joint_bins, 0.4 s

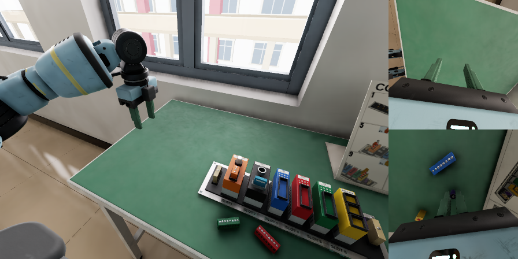R joints 119 55 -85 68 -93 91 -91, 600 -465 34, 0 0 -100, 97 24 0, 13. L joints 125 55 -76 91 92 -106 -54, 550 359 147, 1 0 -100, 100 -1 1, 53. Torso joints 320. Base. Camera 221 36 434, 73 34 -60, 42 -91 0

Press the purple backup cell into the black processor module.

150 123 136 136 131 156 131 0 128 128 128 128 128 128 128 123 128 128 128 128
